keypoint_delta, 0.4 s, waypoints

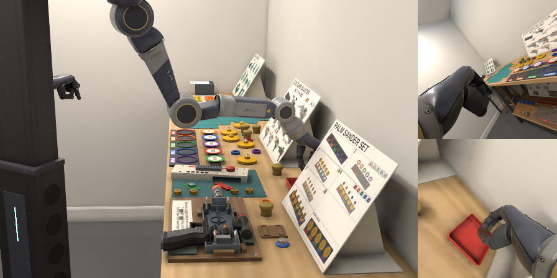R 327 551 1610, 0 100 0, 95 0 31, 13, tips 14 32 124, 24 59 125, 6 61 125, -11 43 56, -22 42 51. L -489 394 1963, 44 77 47, -53 64 -56, 0, tips 21 -44 80, 17 -47 124, 6 -44 74, -10 -40 66, -22 -39 59. Base. Camera 614, 0 27 96, 100 -1 0

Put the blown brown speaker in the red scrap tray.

R498506500513500504488500496t501516495i498492497m500493497r500500500l500500500 L499500500501500500501500500t500500501i499499501m500500500r500500500l500500500 B500500500
